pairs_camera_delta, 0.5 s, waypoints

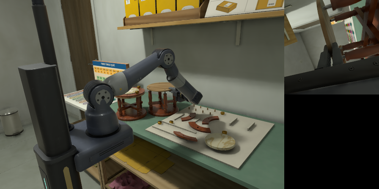R 194 -34 1361, -52 -23 82, 6 95 31, 7. Base. Camera 583, -7 -95 -31

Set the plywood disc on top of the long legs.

position x=+1 y=+13 z=+3 rotation rx=+0.3 ry=-0.1 rz=+0.2 grip=-7 | base forward=+0 left=+0 turn_left=+0.0
